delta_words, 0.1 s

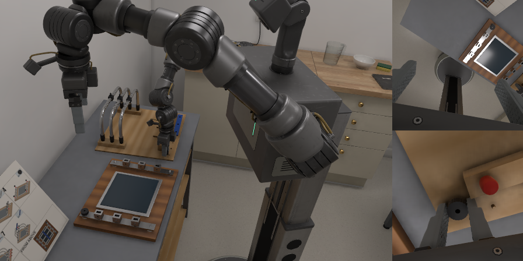R -71 1028 1258, 0 100 0, 24 0 97, 27. L -240 460 688, 0 100 0, -21 0 98, 110. Base. Camera 1054, 4 58 81, 100 -7 0

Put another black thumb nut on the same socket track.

R up 10 close 26 L right 0 B500500500
